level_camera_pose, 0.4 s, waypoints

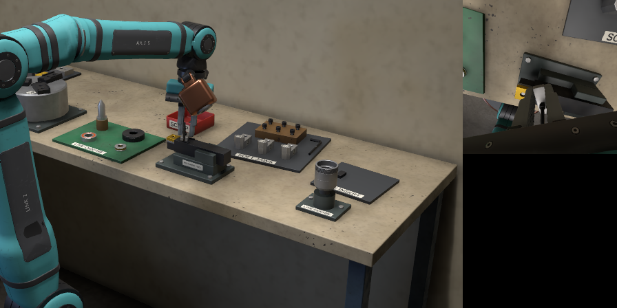R -95 733 1760, -8 99 -13, 99 7 -8, 17. Base. Camera 1679, 1 41 91, 100 -2 0
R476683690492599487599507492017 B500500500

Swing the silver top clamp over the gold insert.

R474683690493599487593511534000
